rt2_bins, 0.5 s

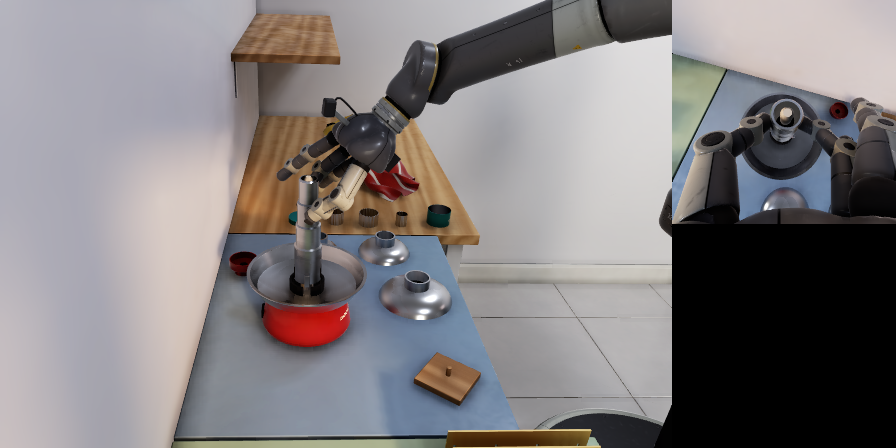R 793 -1 235, 64 16 -75, 26 -97 1, 30, tips 0 -28 175, 30 95 176, 0 26 177, -30 95 176. Base. Camera 783 826 628, -3 -89 -46, -100 2 4

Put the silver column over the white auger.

0 128 128 118 128 128 128 229 128 128 128 128 128 128 128 128 128 128 128 128 128 128 128
